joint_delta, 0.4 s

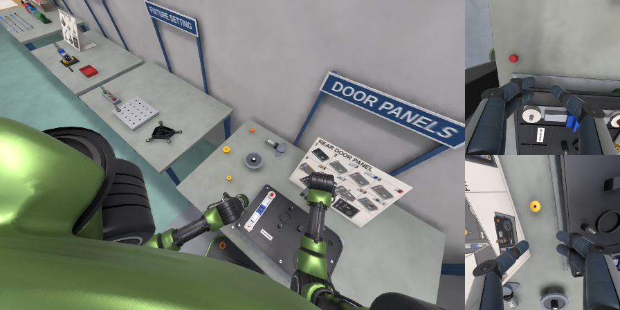R joints -5 -3 109 -20 -70 -149, 500 -219 133, 0 0 -100, -91 42 0, 43, tips 0 -31 145, 12 30 147, -12 30 146. L joints -41 -30 122 -17 -56 -153, 292 71 91, 0 0 -100, 94 -33 0, 24, tips 0 21 145, 12 -20 146, -12 -20 146. Torso joints 789. Base. Camera 96 25 930, 49 20 -85, 37 -93 0

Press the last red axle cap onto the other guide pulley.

R500501499500501500501t500499500i500500500m500500500 L497391500462598561499t500500500i500500500m500500500
